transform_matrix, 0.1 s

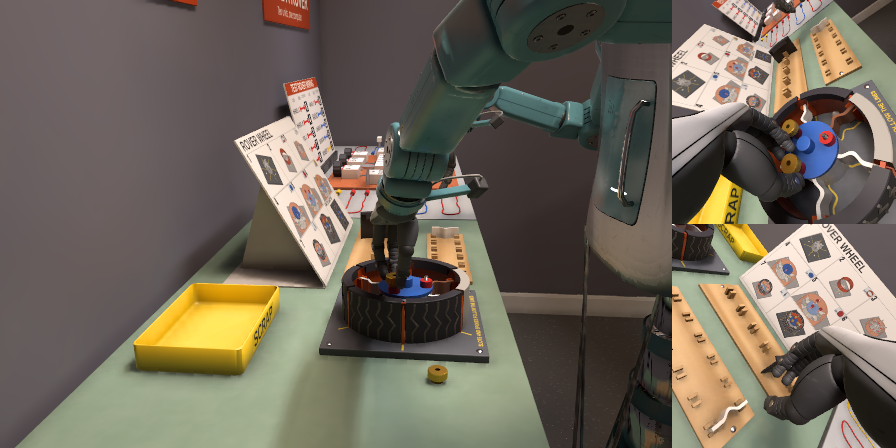R 381 -374 108, 0 0 -100, 94 34 0, 24, tips 15 27 124, 24 66 125, 6 66 125. L 448 79 78, -1 0 -100, -40 91 0, 27, tips 15 -26 124, 24 -68 125, 6 -68 125. Base. Camera 421 888 387, 13 -95 -27, -99 -13 -2
right matrix: -0.338 0.941 -0.003 0.381 0.941 0.338 -0.001 -0.374 0.000 -0.003 -1.000 0.108; gripper: 0.024; thumb: 0.015 0.027 0.124; index: 0.024 0.066 0.125; middle: 0.006 0.066 0.125
left matrix: -0.915 -0.404 -0.007 0.448 -0.404 0.915 0.001 0.079 0.006 0.004 -1.000 0.078; gripper: 0.027; thumb: 0.015 -0.026 0.124; index: 0.024 -0.068 0.125; middle: 0.006 -0.068 0.125
base: 0.000 0.000 0.000

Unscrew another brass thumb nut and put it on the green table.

right matrix: -0.338 0.941 -0.002 0.381 0.941 0.338 0.000 -0.374 0.001 -0.002 -1.000 0.108
left matrix: -0.971 -0.239 -0.003 0.450 -0.239 0.971 0.002 0.079 0.002 0.003 -1.000 0.078; index: 0.024 -0.067 0.125
